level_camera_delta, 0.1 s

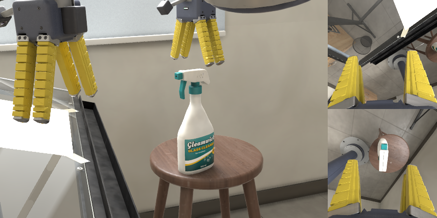R 73 152 895, 0 100 0, -53 0 85, 110. L -157 150 521, 0 100 0, 26 0 96, 110. Camera 1058, -1 29 96, 100 4 0

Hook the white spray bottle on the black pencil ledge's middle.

R500502493500496500501 L500500500
